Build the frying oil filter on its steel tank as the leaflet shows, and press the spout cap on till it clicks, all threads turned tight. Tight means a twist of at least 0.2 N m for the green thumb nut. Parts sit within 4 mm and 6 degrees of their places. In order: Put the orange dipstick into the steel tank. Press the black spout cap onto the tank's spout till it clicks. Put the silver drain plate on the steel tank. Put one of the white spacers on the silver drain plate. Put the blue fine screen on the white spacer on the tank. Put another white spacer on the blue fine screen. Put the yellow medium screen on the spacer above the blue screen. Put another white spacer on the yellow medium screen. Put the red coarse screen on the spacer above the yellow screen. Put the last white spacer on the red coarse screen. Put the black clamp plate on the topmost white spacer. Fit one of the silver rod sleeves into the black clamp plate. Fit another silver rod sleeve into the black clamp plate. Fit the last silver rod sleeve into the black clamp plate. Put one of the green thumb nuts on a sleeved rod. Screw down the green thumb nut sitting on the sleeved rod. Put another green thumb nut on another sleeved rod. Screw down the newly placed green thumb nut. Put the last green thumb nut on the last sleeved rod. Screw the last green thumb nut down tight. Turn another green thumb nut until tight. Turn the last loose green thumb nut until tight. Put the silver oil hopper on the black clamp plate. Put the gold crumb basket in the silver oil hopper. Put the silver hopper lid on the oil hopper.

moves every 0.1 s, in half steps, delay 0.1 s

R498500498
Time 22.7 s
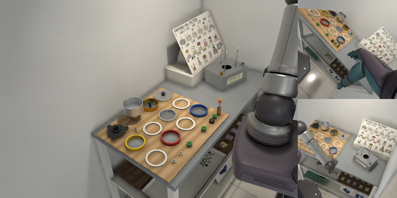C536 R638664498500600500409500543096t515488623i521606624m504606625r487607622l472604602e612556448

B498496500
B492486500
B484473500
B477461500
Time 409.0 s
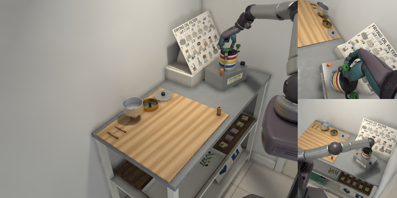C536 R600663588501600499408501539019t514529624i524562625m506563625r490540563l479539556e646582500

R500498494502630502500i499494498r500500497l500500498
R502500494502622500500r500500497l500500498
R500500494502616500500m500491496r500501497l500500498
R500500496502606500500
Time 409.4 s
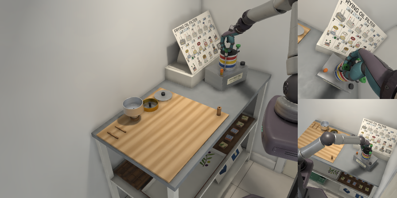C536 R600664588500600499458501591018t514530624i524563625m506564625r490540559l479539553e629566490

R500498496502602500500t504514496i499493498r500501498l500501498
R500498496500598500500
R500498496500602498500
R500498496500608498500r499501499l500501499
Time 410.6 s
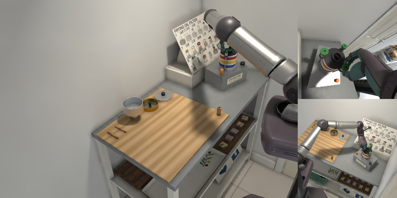C536 R600663588500600501600500495019t516529624i524563625m507563625r490544556l478542551e575600498

R500496496498514500500t500498500i500502500m500502500
R500498496500456502500t501497500i500504500m500504500
R500496496500412502500t501497500i500505500m500504500
R500496496500386500500
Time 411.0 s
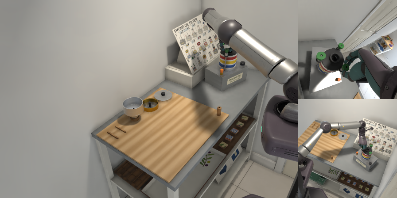C536 R600663588500600500600500499025t516526624i524566625m507566625r490544556l478542551e576601499

R502498496500374498500t499498500i500502500m500502500r500498503l501498503
R502500496502368498500i500501500m500502500r500496504l501497504
R502500496502368500500i500501500r500499504l500499504
R500500496502372500500r500500503l500499503
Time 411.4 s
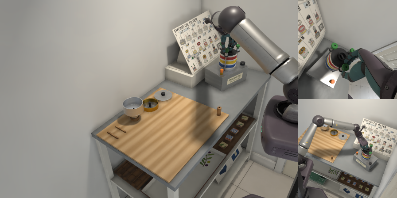C536 R600664588499600499568501573030t515524624i524569625m507569625r490541560l478539554e575579484

R500498496502378500500r500500502
R498496498502386500500r500500502l501500502
R498494500504394502500r500500502l501500502
R498492500504400502500r500500502
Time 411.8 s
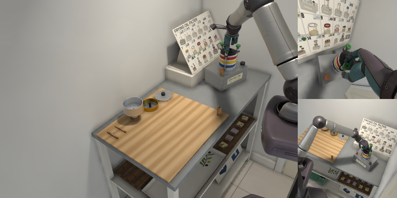C536 R600664587501600498514502599030t515524624i524570625m507570625r490541562l479539557e594567485

R500490500504400502500r500500502l500500502
R500488500502398504500r500500502
R502488500502392504500
R502488502502382504500r500499501
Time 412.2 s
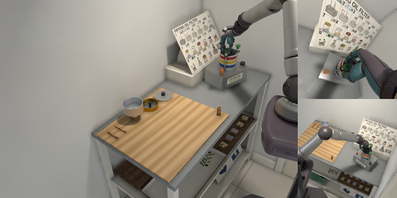C536 R600664587502600498449502586030t515524624i524570625m507570625r490541565l479539559e633568491

R504490502502374504500r500499501
R504492502502368504500
R506494500500370506500t500505500i500495500m500495500
R504496498500376504500
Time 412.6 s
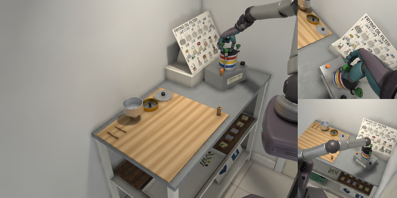C536 R600663587502600500407502536030t515524624i524569625m507570625r490540566l479539559e646580498

R504498498498390502500t500505500i500495500m500495500
R502500496498426502500t499499500i500495500m500495500
R502500496t499504499i500499500m500498499
Rt499511497i499497499m499497498r500501498l500500498
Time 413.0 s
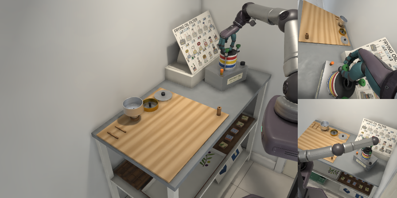C536 R600663588500600500402500480021t517526625i524563625m507563626r490540566l479539559e641600510

R502498498500498500500t500517495i499495498m499495497r500500497l501500497
Rt499511497i499497499m500496498r500500497
Rt499512497i499496499m500495498r500500497l501501498
Rt499513497m500494498r500500497l501501498
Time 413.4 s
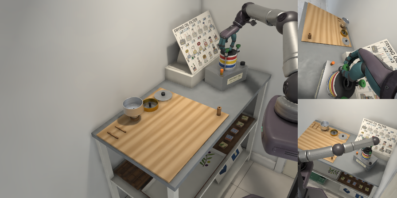C536 R600663587500600500403500478019t517529624i523562625m506563625r490540563l479539556e640602511

Rt499515496i499495498r500500497l500500498
R500498498500520500500r500500497l500500498
R500498498502554500500l500500498
R500496498502588500500r500501497l500501498
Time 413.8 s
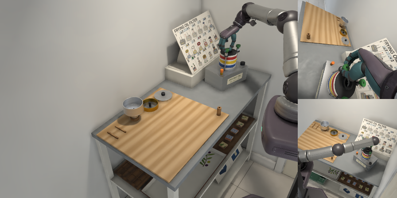C536 R600663587500600499401500484018t517529624i523562624m506563625r490540559l479540554e640601511

R500496498502612502500
R500498498500624502500t499512497i500497499m500495498l500501499
R500498498502630500500t499510497i500498499m500496498r499501499l500501499
R500498498502630500500t500511497
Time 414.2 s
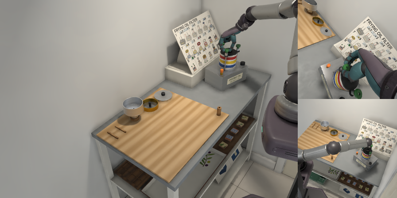C536 R600663587500600499417501555018t515529624i523562624m506563625r490541557l478541552e646578497

R502498498502622500500t502512496i500497499m499494497r500501499
R502498498502612500500t503514496i499496499m499492497r500502499
R502498498502602500500i499495499
R502498498502598498500m500491497
